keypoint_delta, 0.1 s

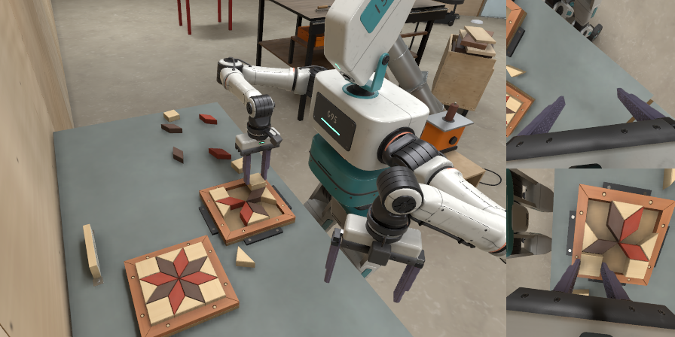R 39 735 890, -1 100 0, -90 -1 -44, 50. L 251 629 428, 0 100 0, 95 0 -30, 128. Base. Camera 1657, 3 62 79, 100 -4 0

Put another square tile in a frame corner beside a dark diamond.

R500506500491500496509500504 L500500500 B500500500
